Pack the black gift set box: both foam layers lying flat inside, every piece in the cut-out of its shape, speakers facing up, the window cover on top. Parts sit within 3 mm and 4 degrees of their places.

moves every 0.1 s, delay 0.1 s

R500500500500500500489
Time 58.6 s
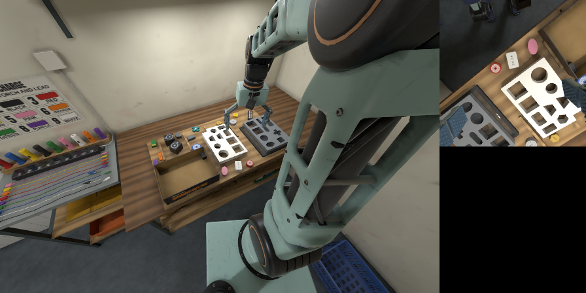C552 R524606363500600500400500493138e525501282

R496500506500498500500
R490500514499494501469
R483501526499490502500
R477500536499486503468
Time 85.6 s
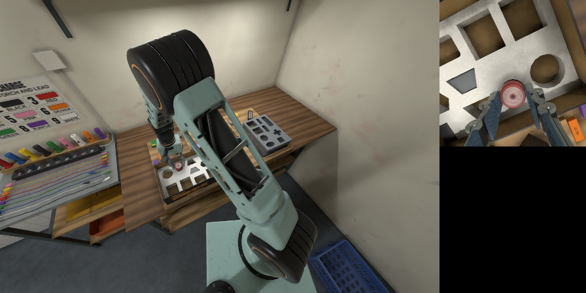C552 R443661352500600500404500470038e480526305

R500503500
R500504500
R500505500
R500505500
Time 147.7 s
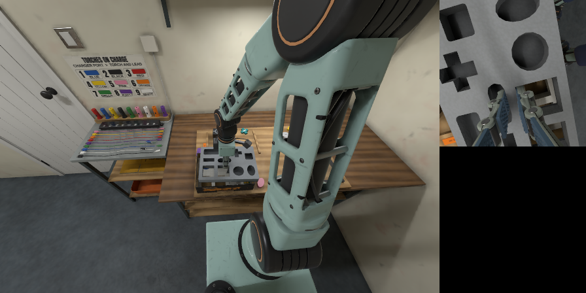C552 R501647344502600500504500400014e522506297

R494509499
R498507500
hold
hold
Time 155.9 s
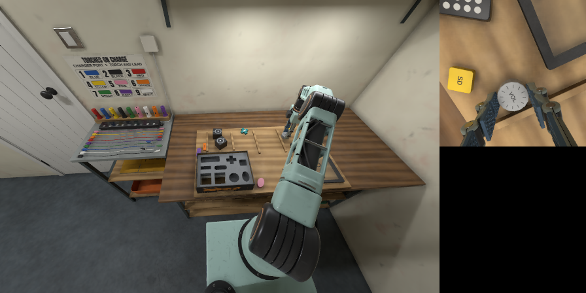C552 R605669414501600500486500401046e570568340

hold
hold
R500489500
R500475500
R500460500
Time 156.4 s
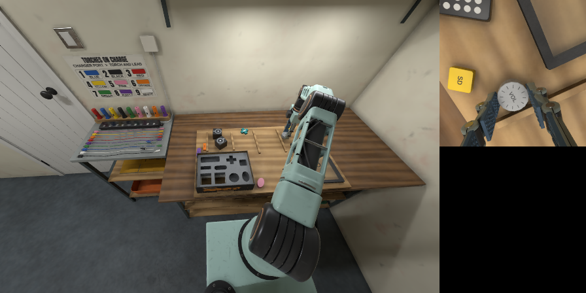C552 R605666414501600500486500401046e569564339

R498453498
R490453491500502500500
R480461482500505500500
R470477473500507500500
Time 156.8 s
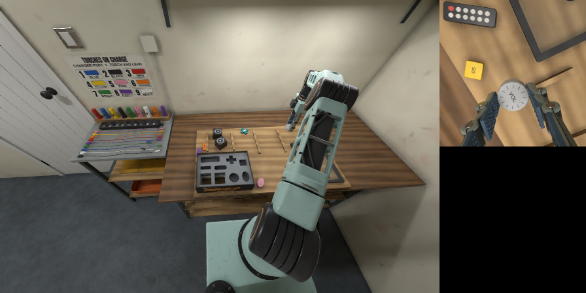C552 R602647411501600501484501401046e566547333

R464492467499509501500
R460499464499510501500
R460500463499510501500
R460500463499510500500
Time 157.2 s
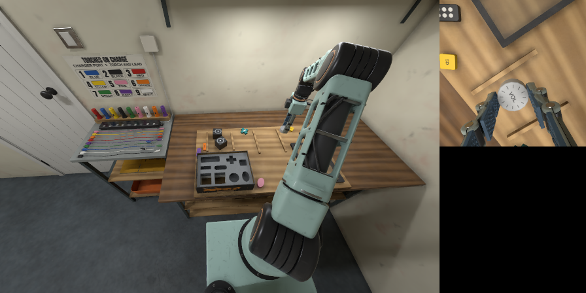C552 R586643397501600501470501405046e557528323

R460500464499510500500
R460500465499510501500
R461500464498510501500
R461500464498509501500
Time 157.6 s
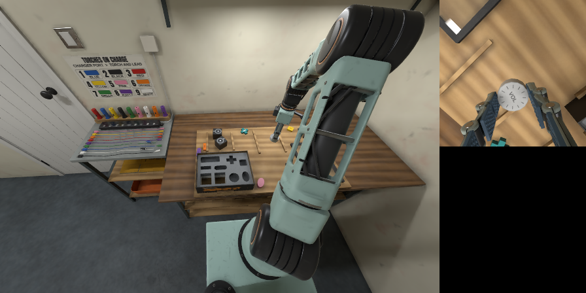C552 R568643382501600501456501410046e547517313

R460500464499509501500
R460500465500510501500
R460500464499510500500
R461499465499510500500
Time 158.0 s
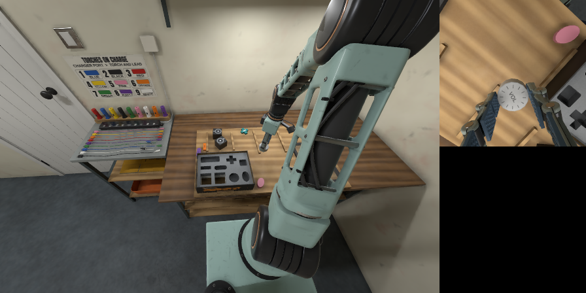C552 R550643366501600501442501418046e537509303

R461499465499510501500
R461500464499509501500
R461500465499509501500
R461500465499510501500
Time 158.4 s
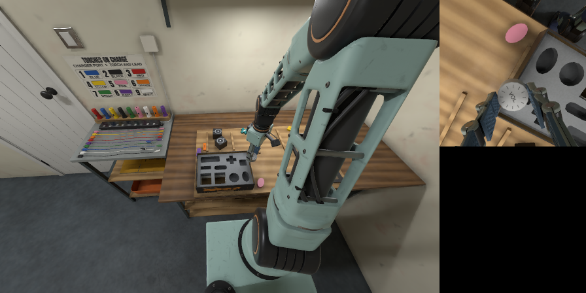C552 R533643350501600501431501428046e530504293

R462502465499510501500
R467511470500508500500
R475520478500506500500
R486522488
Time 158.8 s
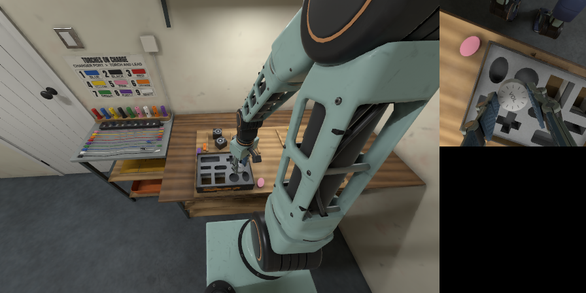C552 R517646337501600501422502438046e524503289

R495518496499501501500
R499513499
R500507500
hold
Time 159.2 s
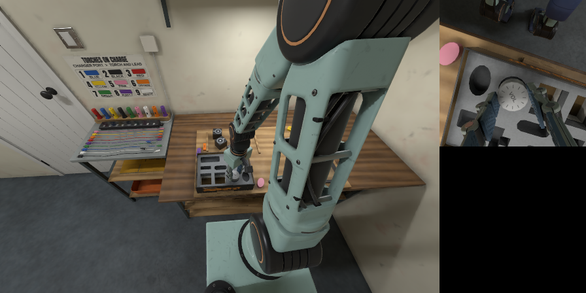C552 R514653334501600500421500439046e523505295

hold
R500500500
hold
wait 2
R501501501500501500500
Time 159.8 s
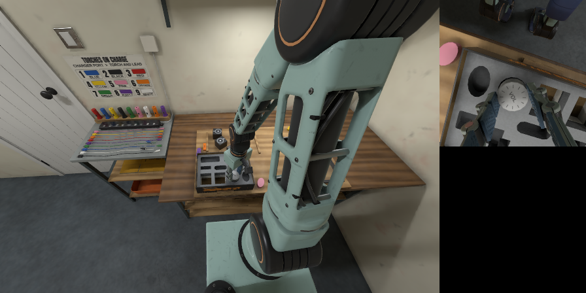C552 R515654334501600500421500439046e523505295

R501503501
R500503500
R500503500
R500504500
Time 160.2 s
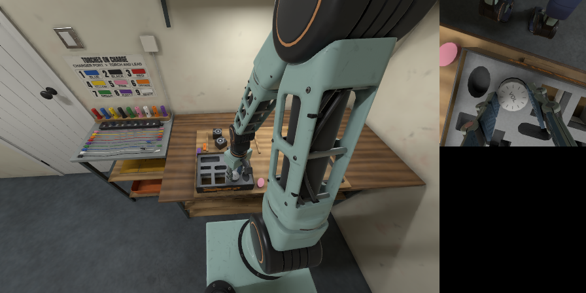C552 R515655334501600500420501440046e523506297

R500505500
R500504500
R500504500
R500504500
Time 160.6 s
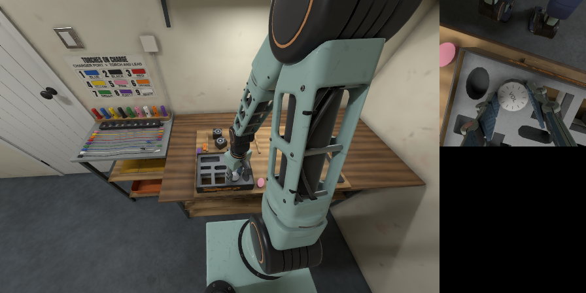C552 R515657334501600500420500440046e523507299

hold
hold
R500500500
hold
R500500500500500500510
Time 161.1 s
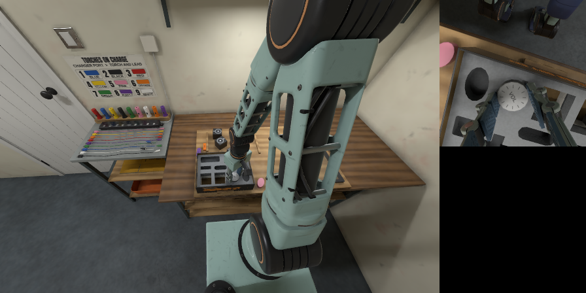C552 R515658334501600500420500440046e522507300

R500500500500500500508
hold
hold
R500498500
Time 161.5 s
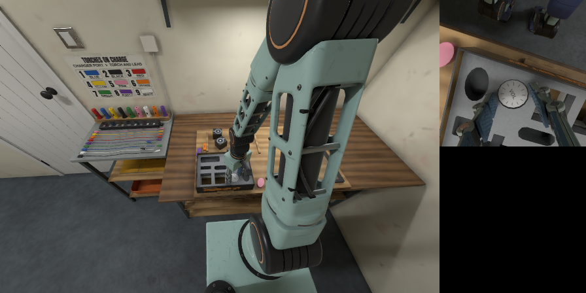C552 R515658334501600500420501440054e522507300

R500489500
R501479503
R504474516
R508474531500501500503
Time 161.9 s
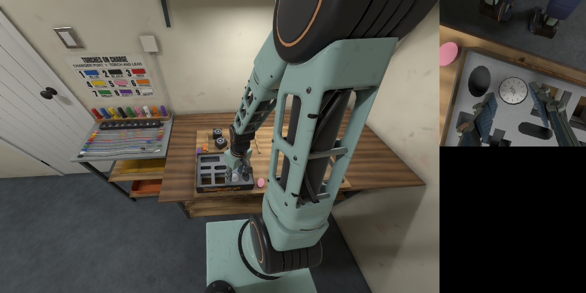C552 R515651336501600500420501440054e524504293

R511484543500502500500
R512496548500503500505
R513501551500503500500e500514532
R514500551500502500500
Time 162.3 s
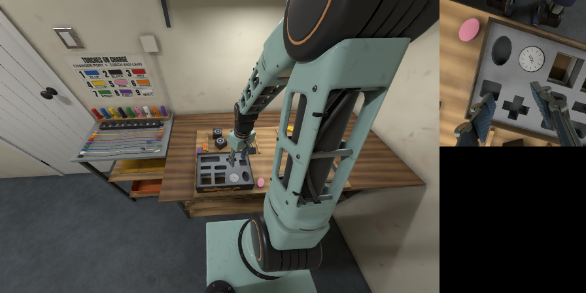C552 R520646355500600500418500443059e526508302

R513500550500502500500
R513500550501503500503
R513500550
R513500550501502500500
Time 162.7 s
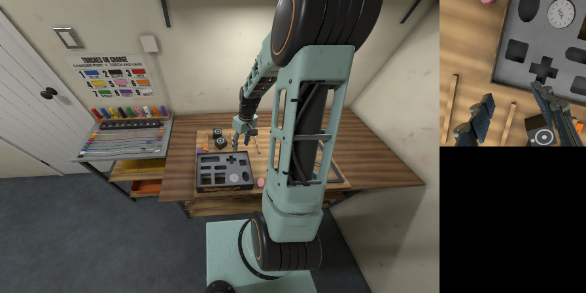C552 R526646377500600499416500445062e528516315

R513501551501503500500
R513501551501503499503
R513500551501502499500
R513500551501502500500
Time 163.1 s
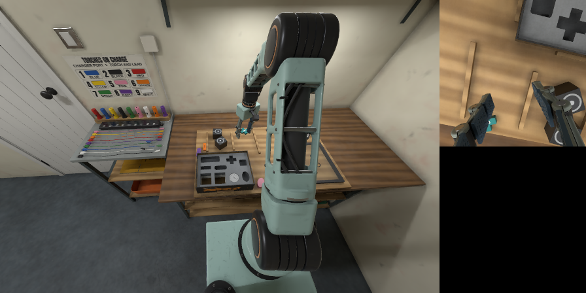C552 R532646400501600499414500449065e530528329

R513502550501502500500
R512505549502502500503
R510520538502502500500
R507534525
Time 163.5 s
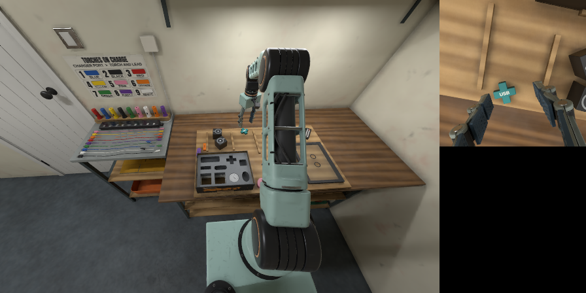C552 R538648421501600499413500451069e532546341

R503537513
R500531504
R499521500
R499513500
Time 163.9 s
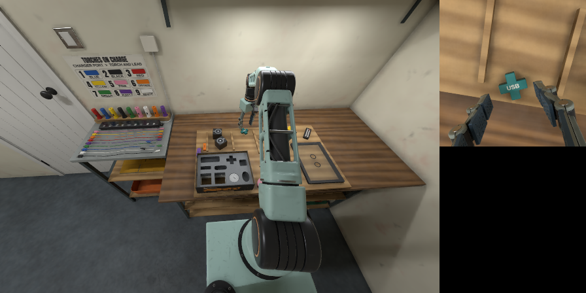C552 R539662425501600499412500452069e533556346

R500505500
R500501500
hold
hold
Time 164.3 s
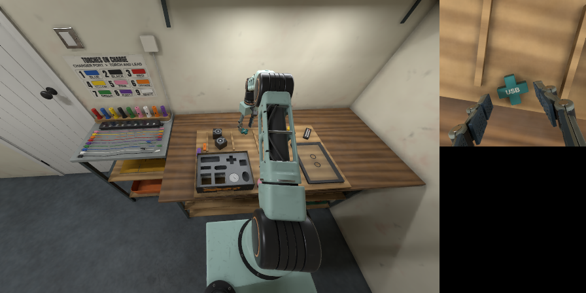C552 R539665425501600500412501452069e533556346

R500507500
R500514499500501500500
R501515499
R500510500
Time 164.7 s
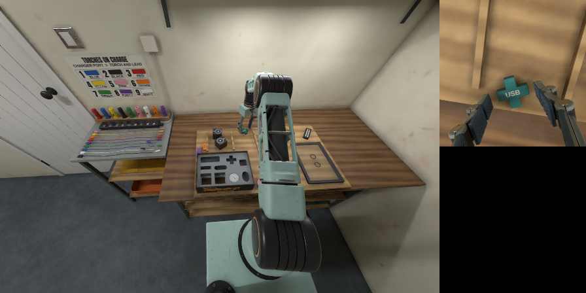C552 R539669425501600500412501452069e533558347

R500504501
R500501500
hold
R500500500500500500475
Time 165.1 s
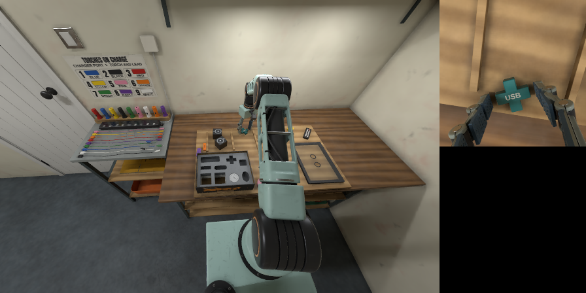C552 R539670425501600500412501452069e533559347

hold
hold
hold
hold
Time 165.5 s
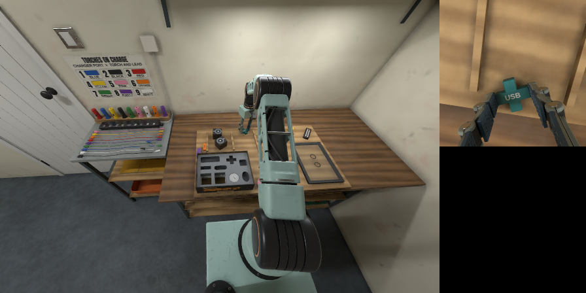C552 R539670425501600500412501452051e533559347

hold
hold
hold
R500489500
R500477500
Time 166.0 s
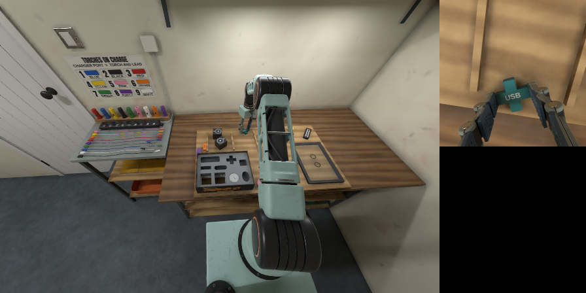C552 R539670425501600500412501452051e533558347

R500462500
R500455497
R496454489499502500500
R491461479499504500500
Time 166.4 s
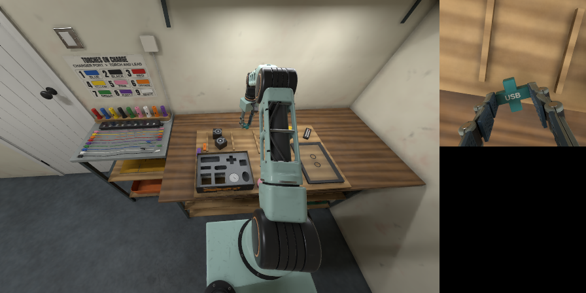C552 R539653424501600501412501453051e533546342

R486475466499506500500
R483491456499508500500
R481499452499509500500
R480499451499509500500
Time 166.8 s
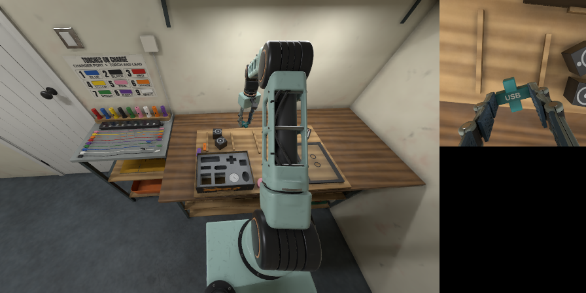C552 R532644408501600501407501462051e528529330

R481499451499509500500
R481500452499509500500
R480500452499509500500
R481500452499509500500
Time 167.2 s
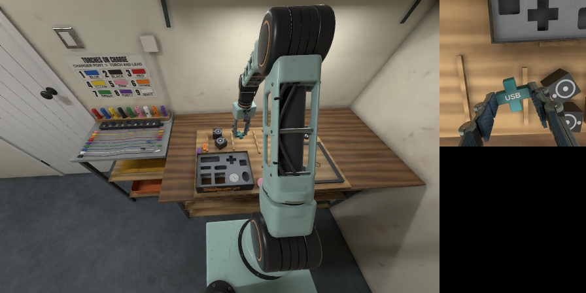C552 R524644387501600501403501476051e523517316

R481500452499509500500
R481503453499509500500
R485512462499508500500
R489521471499506501500
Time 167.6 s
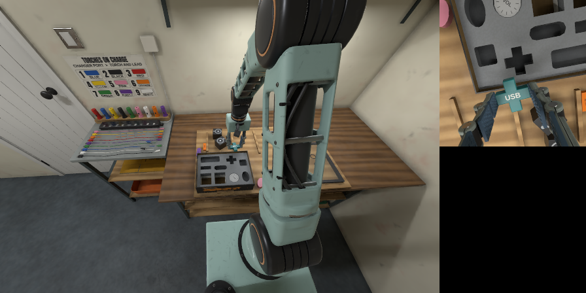C552 R515645367501600501401501489051e519510306

R494522484
R497518494
R499512500
R500507500
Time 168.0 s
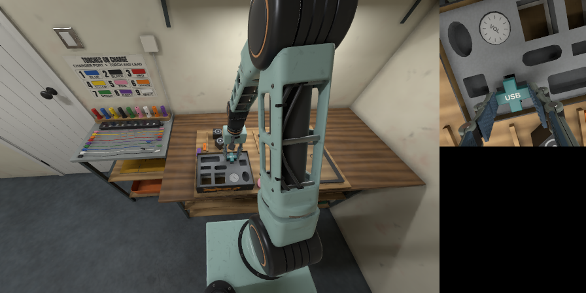C552 R513654360500600500400500493051e518513309

hold
hold
hold
hold
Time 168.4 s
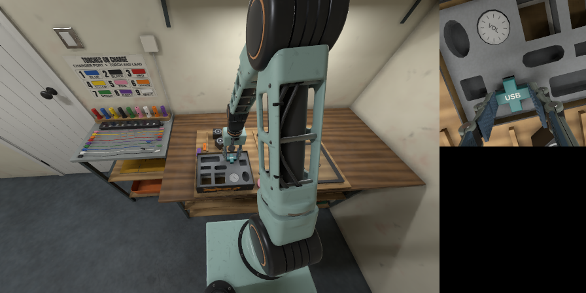C552 R513655360500600500400500493051e518513310

R501501500500501500500
R501502500
R500503500
R500503500
R500503500501500499500
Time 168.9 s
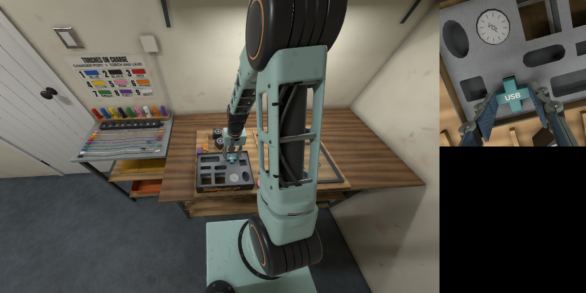C552 R513656360500600500400500494051e518513311

R500504500
R500504500500500500500
R500503500
hold
